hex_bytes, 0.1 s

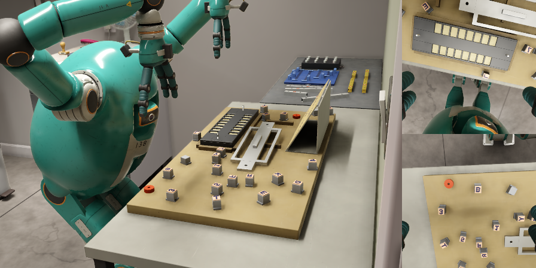R -119 301 1025, 0 100 0, 35 0 94, 126, tips 0 -75 146, 12 74 147, -12 74 147. L 45 242 1341, 0 100 2, -20 2 -98, 117, tips 0 68 146, 12 -66 147, -12 -66 147. Base. Camera 539, -2 36 93, 100 6 0

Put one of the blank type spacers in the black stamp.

8008008008008008000008008008008008008008008008008E373981885981860933A8007E2802800833802800833802800800800
